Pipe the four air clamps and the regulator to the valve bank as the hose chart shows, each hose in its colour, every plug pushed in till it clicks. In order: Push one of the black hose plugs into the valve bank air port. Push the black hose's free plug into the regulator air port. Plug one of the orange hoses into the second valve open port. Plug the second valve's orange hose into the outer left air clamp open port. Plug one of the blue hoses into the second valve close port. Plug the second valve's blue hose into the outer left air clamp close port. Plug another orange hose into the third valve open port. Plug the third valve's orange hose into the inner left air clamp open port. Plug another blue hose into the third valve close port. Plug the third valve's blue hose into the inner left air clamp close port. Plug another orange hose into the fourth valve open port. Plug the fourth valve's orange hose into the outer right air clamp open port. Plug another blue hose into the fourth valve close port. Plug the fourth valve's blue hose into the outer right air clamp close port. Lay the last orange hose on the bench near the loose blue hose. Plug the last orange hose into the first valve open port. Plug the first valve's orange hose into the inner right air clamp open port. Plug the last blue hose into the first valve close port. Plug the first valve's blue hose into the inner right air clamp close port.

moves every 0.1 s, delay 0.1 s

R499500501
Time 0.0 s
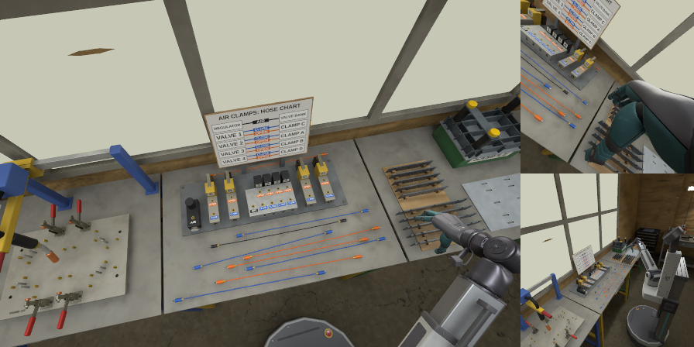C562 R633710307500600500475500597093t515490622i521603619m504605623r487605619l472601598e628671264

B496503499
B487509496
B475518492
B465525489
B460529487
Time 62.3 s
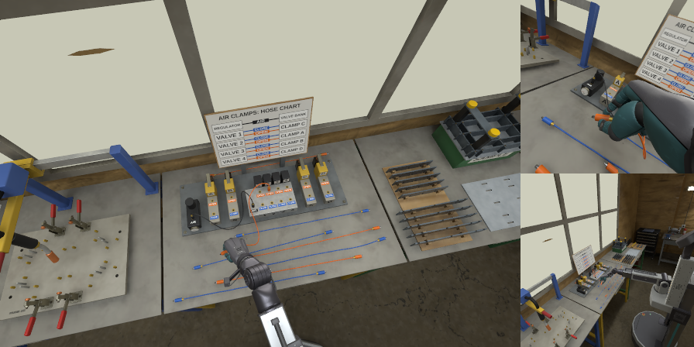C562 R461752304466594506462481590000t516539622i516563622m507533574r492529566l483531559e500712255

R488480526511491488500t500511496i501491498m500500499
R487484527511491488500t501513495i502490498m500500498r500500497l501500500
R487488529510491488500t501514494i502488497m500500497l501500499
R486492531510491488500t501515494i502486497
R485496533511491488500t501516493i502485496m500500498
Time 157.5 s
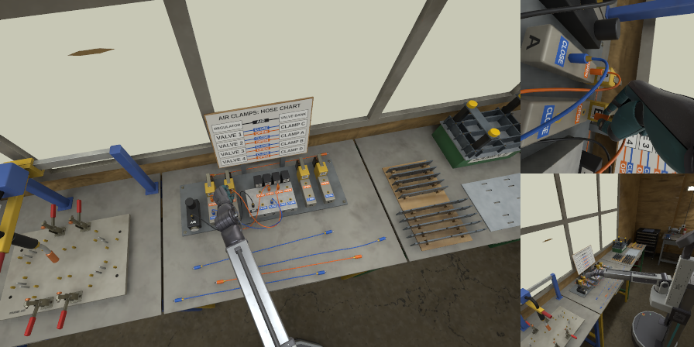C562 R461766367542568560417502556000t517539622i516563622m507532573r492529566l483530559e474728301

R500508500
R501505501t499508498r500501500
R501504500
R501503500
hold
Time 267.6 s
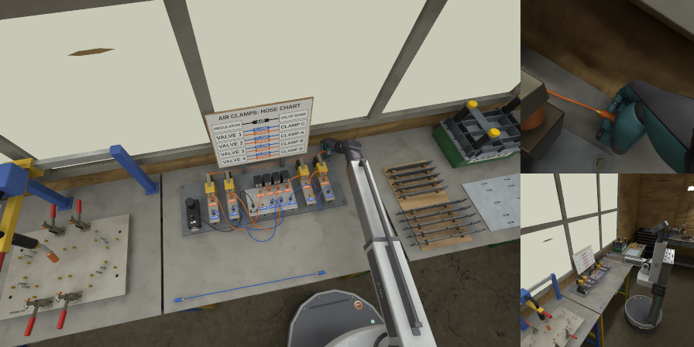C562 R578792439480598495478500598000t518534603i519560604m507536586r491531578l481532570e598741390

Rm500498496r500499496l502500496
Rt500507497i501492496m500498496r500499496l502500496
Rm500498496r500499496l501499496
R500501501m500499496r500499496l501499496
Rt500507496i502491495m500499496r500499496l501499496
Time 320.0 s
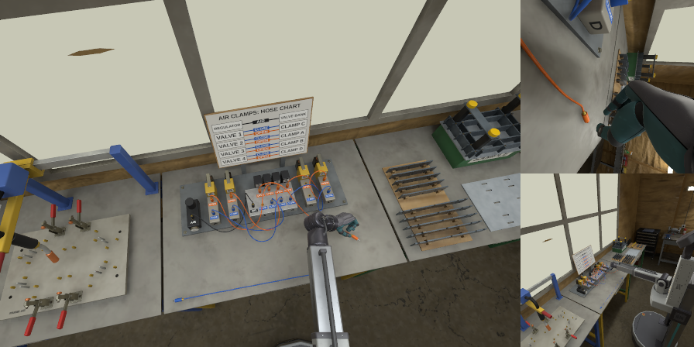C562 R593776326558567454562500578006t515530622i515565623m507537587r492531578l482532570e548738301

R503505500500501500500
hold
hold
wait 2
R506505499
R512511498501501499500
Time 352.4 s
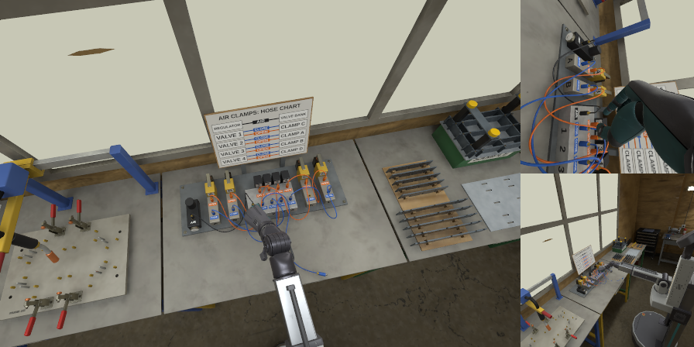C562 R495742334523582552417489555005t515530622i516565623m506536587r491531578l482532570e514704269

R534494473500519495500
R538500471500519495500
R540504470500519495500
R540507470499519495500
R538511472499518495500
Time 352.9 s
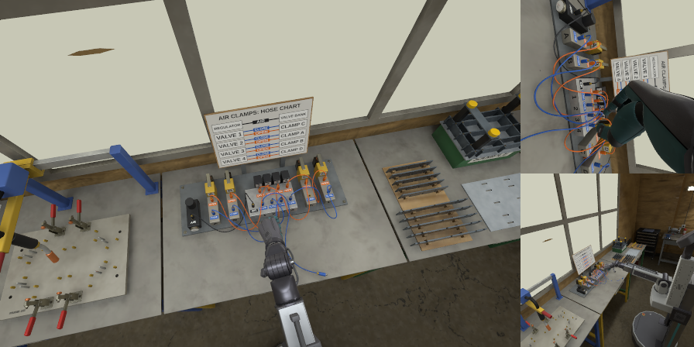C562 R514740317546579540440494580006t515530622i516565623m506536587r491531578l482532570e517704252

R537515475499518494500
R536519478499519494500
R534522480499519494500
R533525481499519495500
R533527482499519495500
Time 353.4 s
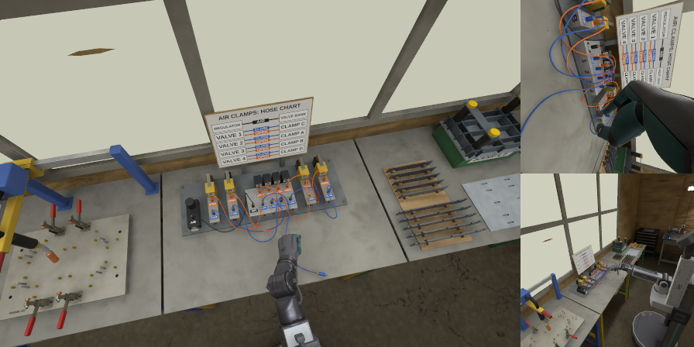C562 R533749304563575521470499595006t515530622i516565623m506536587r491531578l482532570e519713243

R531529482499519495500
R528531481499518495500
R524534481499516495500
R521536481499514496500
R517536482499512496500
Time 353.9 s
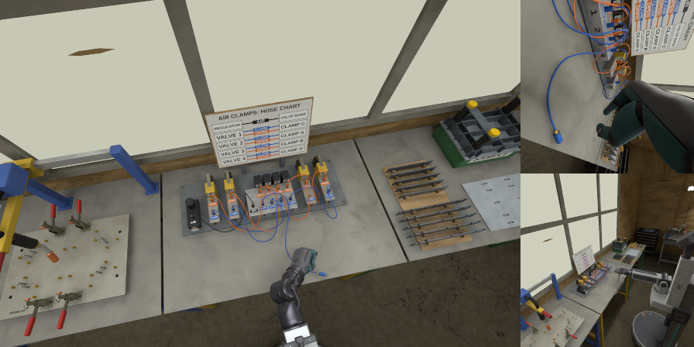C562 R547764292572570500501500600005t515530622i516565623m506536587r491531578l482532570e521727240

R514534484499511497500
R510527488499508498500
R506517492499505499500
R503508496
hold
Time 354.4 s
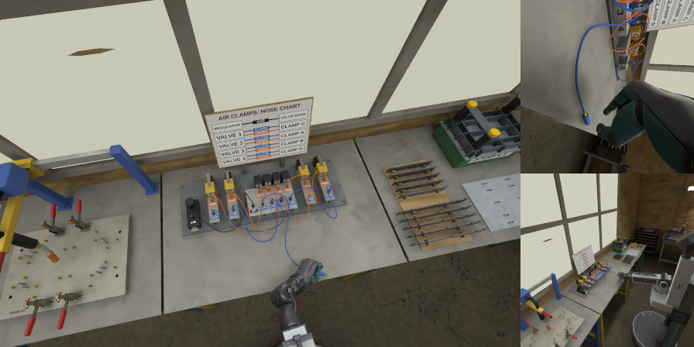C562 R553777285574567489515500599006t515530622i516565623m506536587r491531578l482532570e521737239

hold
hold
hold
R506506503500502500500
R511512505501504500500
R513517506501505500500
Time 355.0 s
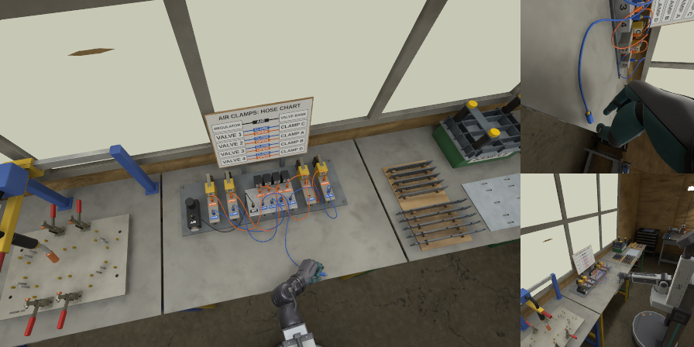C562 R555780285573567487518499598005t515530622i516565623m506536587r491531578l482532570e522739240

R512519505501504500500
R508517503
R504514501
R501510501
R500507501
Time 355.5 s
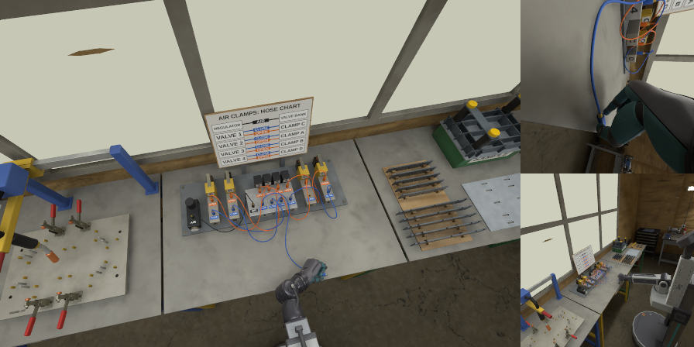C562 R559788286573567485522498598005t514530622i516565623m506536587r491531578l482532570e524746243

hold
hold
Rt503501501i500498500
Rt503505500i501495499
hold
Rt503505500i501497499
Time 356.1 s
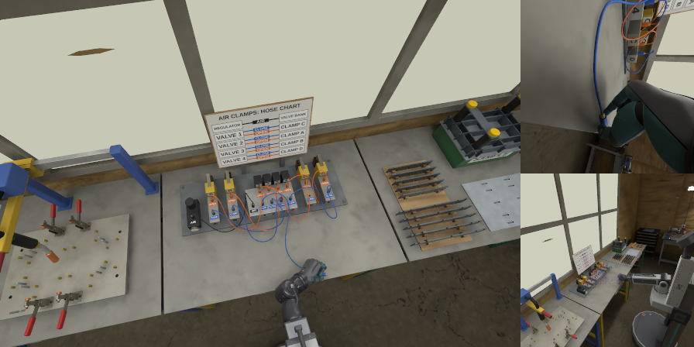C562 R558788286573567485522498598004t512532622i515564622m506536587r491531578l482532570e524746243

Rt502505500i500499500
Ri500501500
Rt503505500
Rt503505500i501498500
R501503501t503505500i501496499
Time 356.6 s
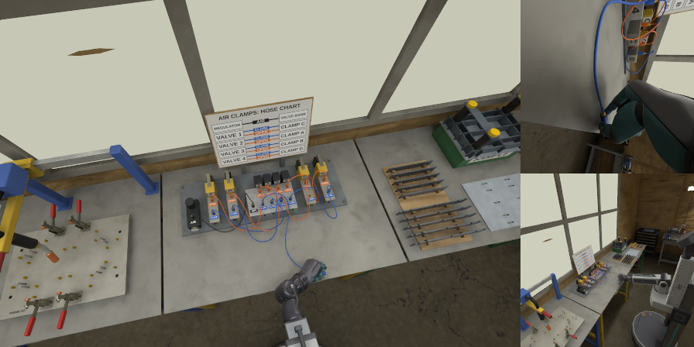C562 R558788286573567485522498598000t512536622i515564622m506536587r491531578l482532570e524746243

Rt503506499i501495499
Rt503502499i500499500
Rt504508497i501493499m500499498r500500498l501500499
Rt504514494i502487497m500498496r501499496l501499496
Rt505517493i503483496m500498496l502499496
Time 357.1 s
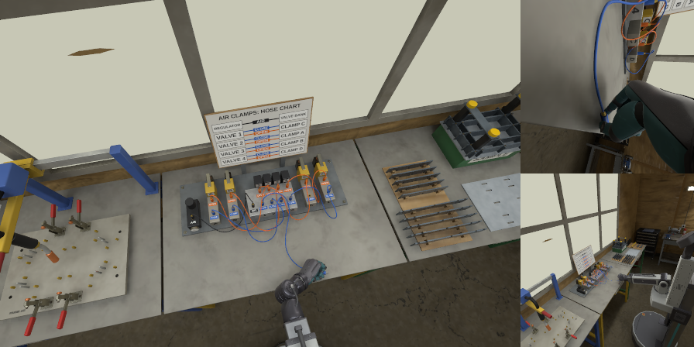C562 R558788286573567485522498598000t512538622i516564622m506536586r491531577l482532570e524746243

Rm500498496r500499496l502499496
Rt504515494m500498496r500499496l502500496
Ri503484496m500498496r500499496l501499496
Rm501498496r500499496l501499496
Rm501498496r500499496l501499496
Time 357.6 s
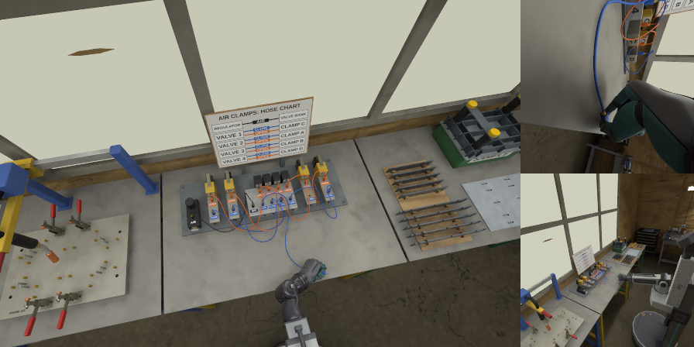C562 R558788286573567485522498598000t513539621i516562622m506535583r492529572l483530562e524746243

Rt504518493i503481495m500498496r500499496
R500502500t504519492i503480494m500499496r500499496
R500501500t504520491m500499496r500500496l500501499
R501497500i503480493m500499496r500500496l500501499
R501493500m500499496l500501499
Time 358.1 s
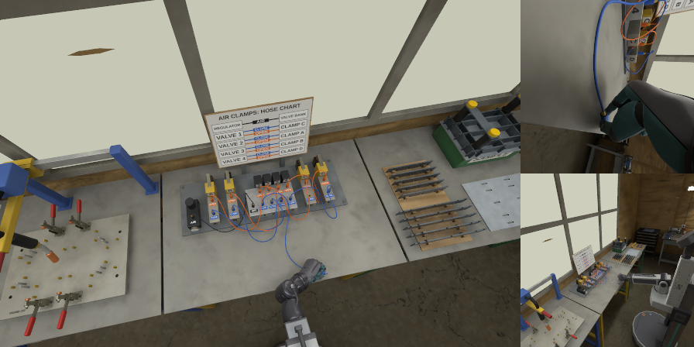C562 R558788286573567485522498598000t513539622i516562622m506534579r492528566l483530558e524746242

R500485501500501501500t503514494i502486496m500499496r500500497
R500477503501501503500t502509497i501492498m500499496
R501469506504502508500m501499496r500501497
R502464509506504512500m501499496
R502461512507505515500m500499496
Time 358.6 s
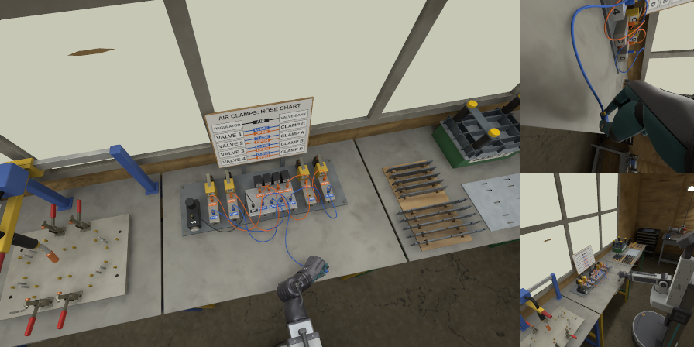C562 R558774288565575486526496597000t513538622i516563622m507533573r492529564l483531556e526733243

R502461515508505515500
R501463518508504515500m500500498r499500499
R502464521508504516500i502490498
R502465522508505516500
R502467522508505516500t502509497
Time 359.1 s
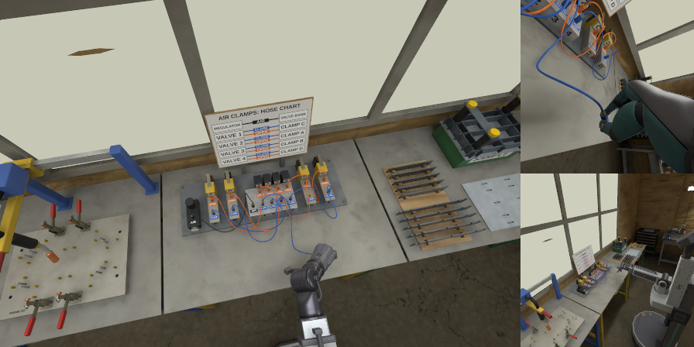C562 R558755298539592494536490593000t513539622i516562622m507532570r492529564l483531556e535712249

R501470524509505516500
R501473527509505516500t502511496
R501480530508505516500
R501486533508504516500
R501492537509505516500t503513495i501488497
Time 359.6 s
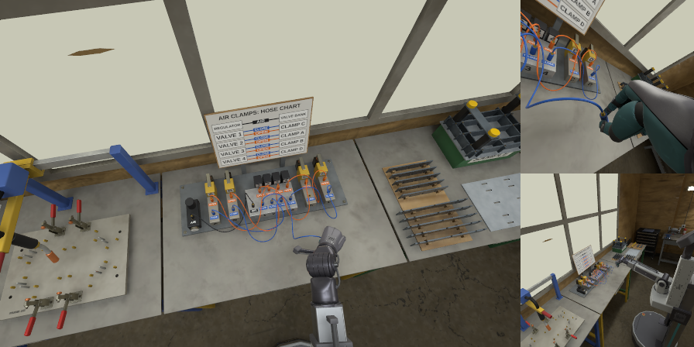C562 R558742313511599508548488587000t513538622i517562622m507532570r492529564l483531556e543700259

R500496539508505516500t503515494i501486496
R500499541508505516500t504517493i502484495
R499501541509504516500t504519492i503482494
R499502541509505517500t504521491i503480494
R499502540509505516500
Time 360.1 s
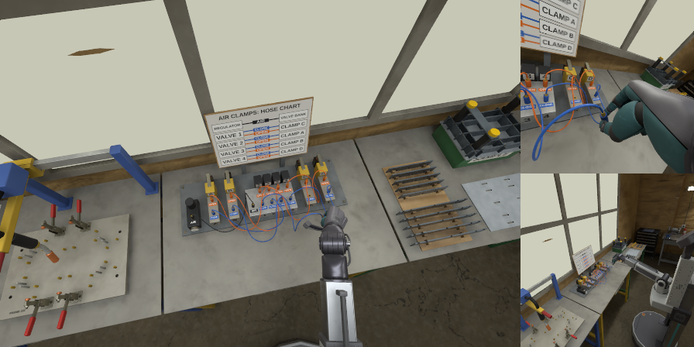C562 R557741335483596523558491581000t512539622i516562622m507532570r492529564l483531556e551701274

R499502541509505516500
R499503541509505517500
R498504543509505517500
R498506543508505516500
R498512539507504514500
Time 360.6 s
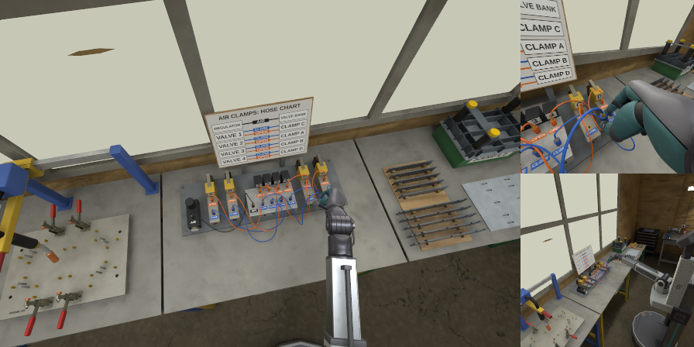C562 R556742358459582540567498574000t511538622i516560622m507532570r492529564l483531556e558707291

R498519531506503511500
R498525518504502507500
R499530508
R499531502501501500500t506518492i503485495
R499532501t505512496i501491498
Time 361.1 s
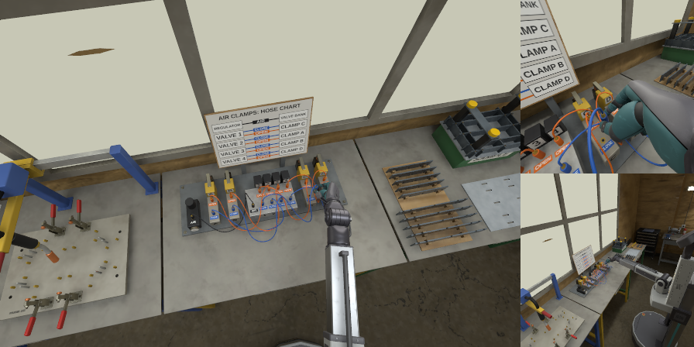C562 R556754367452574546570500572000t512538622i516561622m507532570r492529564l483531556e560720297

R497528500t505511496i501492498
R495523500t504509497i501492498
R495514501
R495506501t502509497
hold
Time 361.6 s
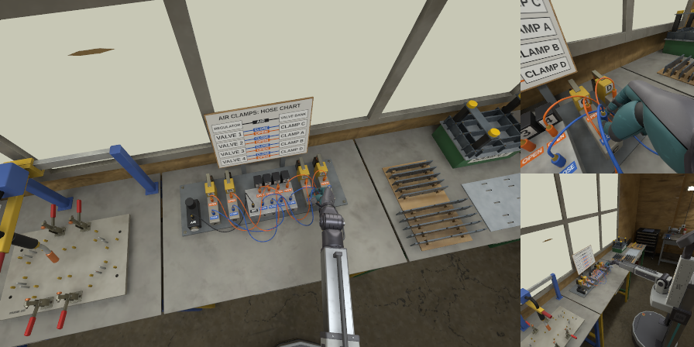C562 R553764368452574547570500572000t514538622i516562622m507532570r492529564l483531556e558729298

hold
hold
hold
hold
R500505501
R499509502499500499500
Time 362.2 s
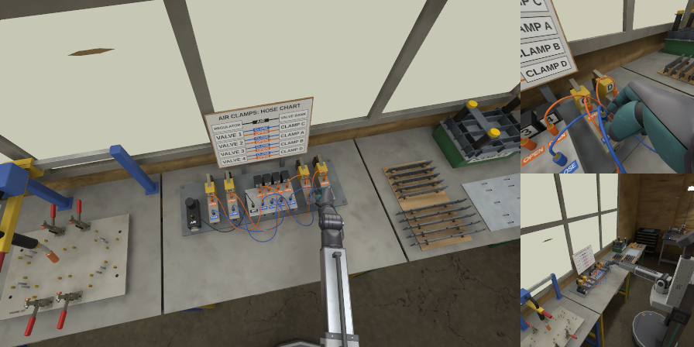C562 R553765368452574547570500572000t513538622i516562622m507532570r492529564l483531556e557729298

R499510502
R499510501499500499500t503510496
R499508500
R500506501
R500505501
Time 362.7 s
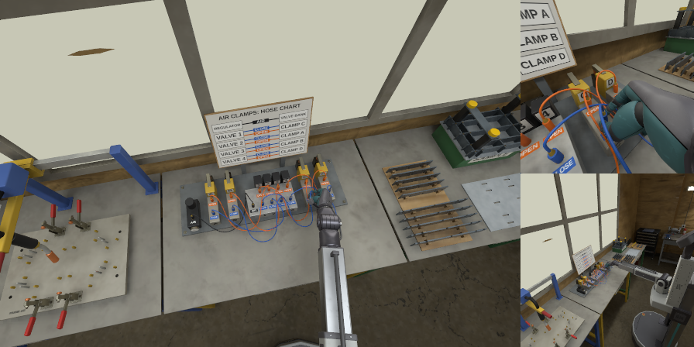C562 R553770368453576546570500572000t514539622i516563622m507532570r492529564l483531556e557733299

R500504500
R500503500
Rt501512495i501489497
Rt502514495i502486497
Rt502516494i502484496
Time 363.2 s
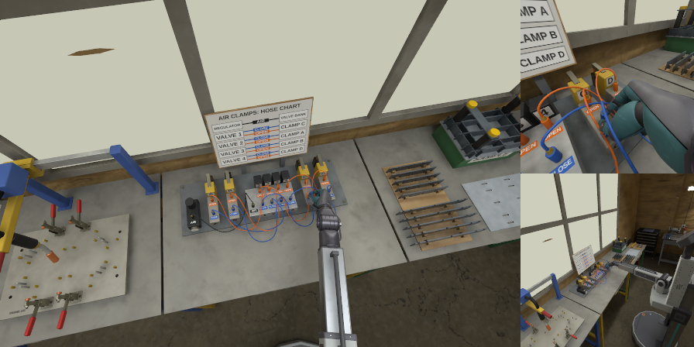C562 R553771368453576546570500572000t515539622i516563622m507532570r492529564l483531556e557734299

Rt502517493i502482495
Rt503521491i503480494
Rt503522490i504479493
hold
hold
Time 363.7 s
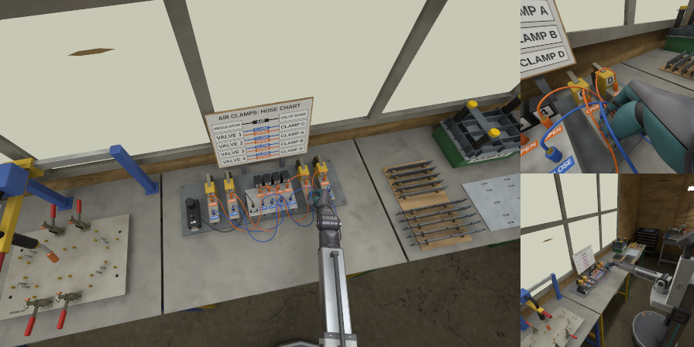C562 R553771368453576546570500572000t515539622i519562622m507532570r492529564l483531556e557734299

hold
hold
R500502501501500498500
R500504501
R500506501501500498500
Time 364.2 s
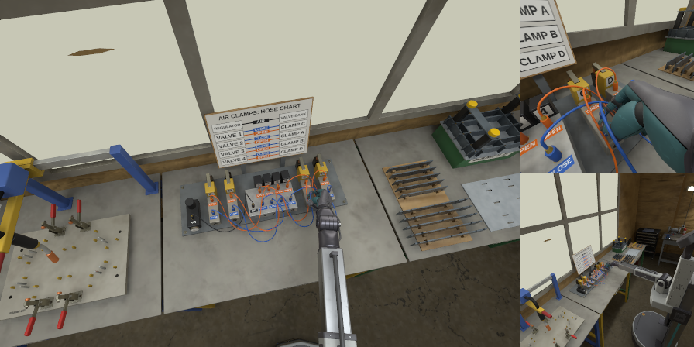C562 R553771368454576546570498572000t516539622i520561622m507532570r492529564l483531556e556734298

R500507501
R500508502
R500509502
R500510502
R499510502
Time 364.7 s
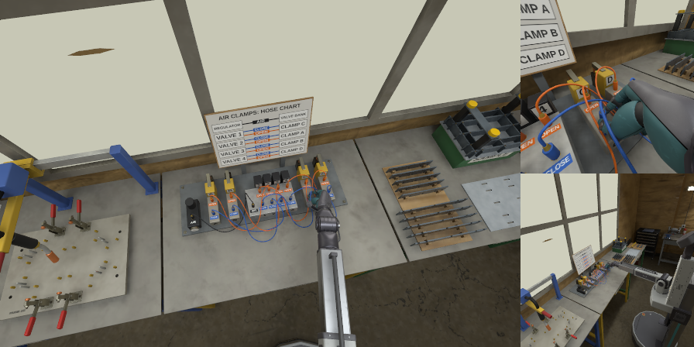C562 R553773368455576547570497572000t517539622i520562623m507532570r492529564l483531556e556736298

R499508502
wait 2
R500505502t500518492i499480493m500500502r499500500l500500502
R500503502t499507497i498488497m499501508r500501506l501499505
R500501502t498494500i498499500m499503511r500501506l500500509
R500500501t499490500i499504500m499503513r500502511l500502512
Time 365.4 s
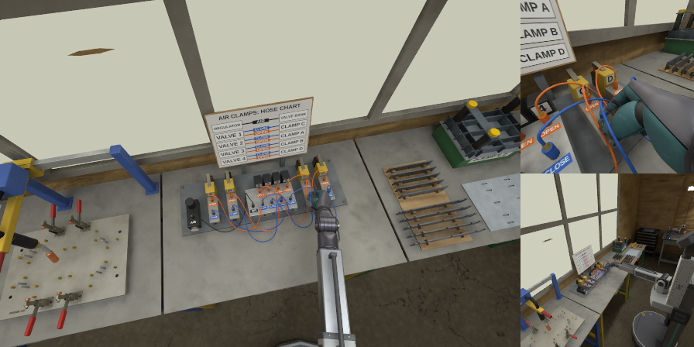C562 R553773368455576547570497572000t516539622i517563622m507533575r492529568l483530560e556736298

Rt499490500i498504500m500503510
Ri498504500
Rt500498500i499501500r499501502
hold
R501499500t500499500i500501500l500500501
R503496498t500495500i500505500
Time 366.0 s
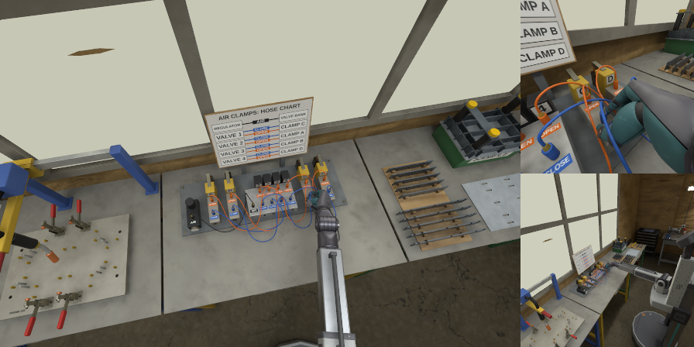C562 R553773368455576547570497572008t515529621i515566623m506536587r491532578l482532570e556736298

R506491496500499499500t500492500i500508500
R512484492500497498500t500489500i500510500
R519477489499495496500t500490500i500509500
R526473487498491493500
R530472487497488491500
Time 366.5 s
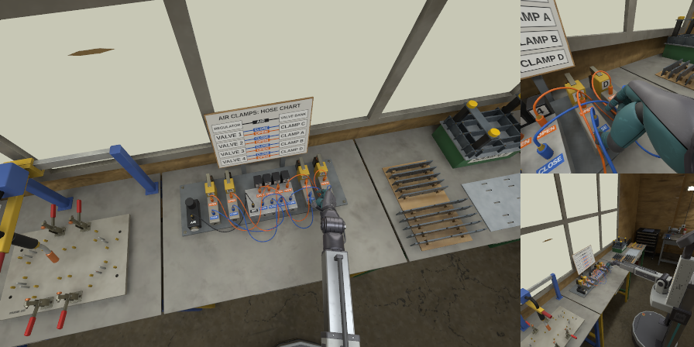C562 R559765364456579543565495575026t515517621i515578623m506537587r491532578l482532570e563727294

R531470487496486489500
R529468488496485489500
R523463488497484490500
R517458487497483491500
R514460482496483492500
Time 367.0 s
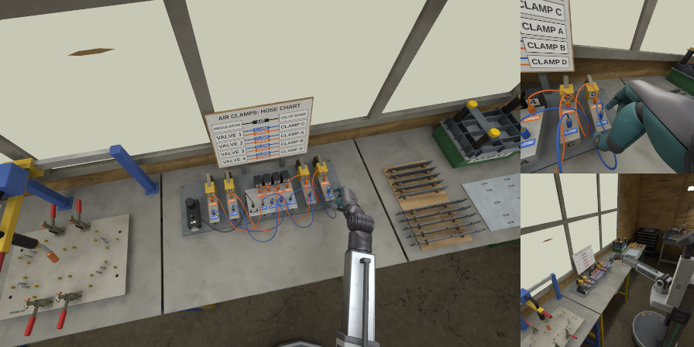C562 R573748355463589527541490591028t515515621i515580623m506537587r491532578l482532570e579707291

R514467476496483492500
R519479466496483492500
R522489458496482492500
R524496454496482492500
R524497453496483492500
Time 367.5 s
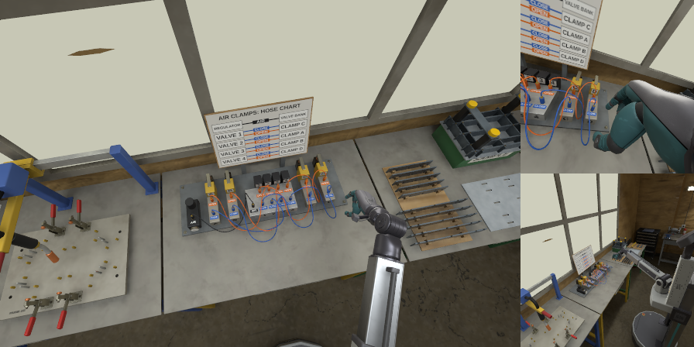C562 R583735337472595510509493599028t515515621i515580623m506537587r491532578l482532570e591695279

R523497455496484493500
R522498458496485493500
R516499469496489495500
R511500480497493497500
R505501491498496498500
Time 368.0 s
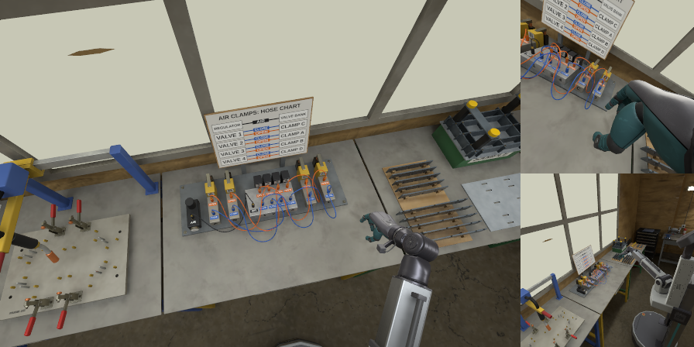C562 R593734315482598498484498599028t515515621i515580623m506537587r491532578l482532570e600691267

hold
hold
hold
hold
hold
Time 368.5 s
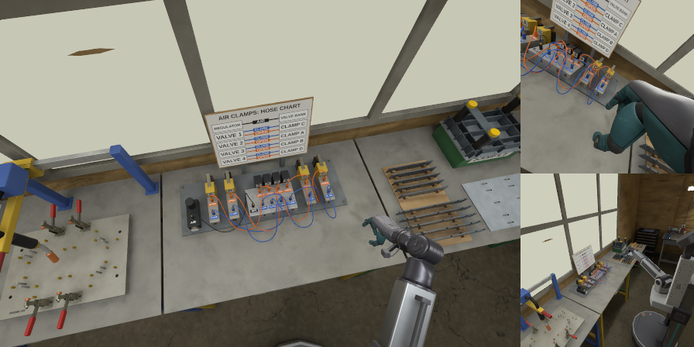C562 R594734314483599497481500598028t515515621i515580623m506537587r491532578l482532570e601691267

R499501501
hold
hold
hold
hold
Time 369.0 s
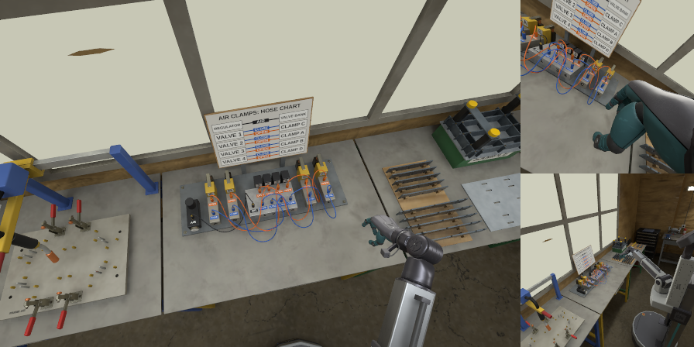C562 R594734314483599497481500598028t515515621i515580623m506537587r491532578l482532570e601691267

hold
hold
hold
hold
hold
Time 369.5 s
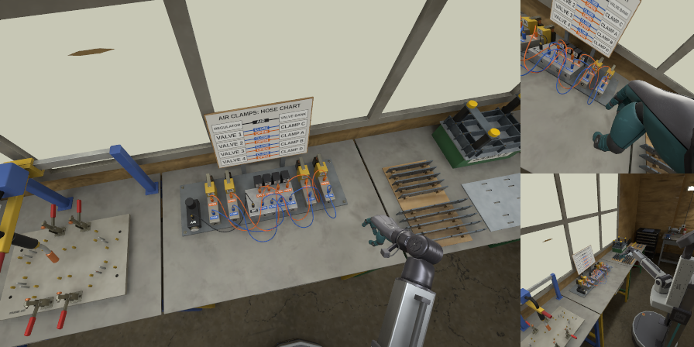C562 R594734314483599497481500598028t515515621i515580623m506537587r491532578l482532570e601691267

done
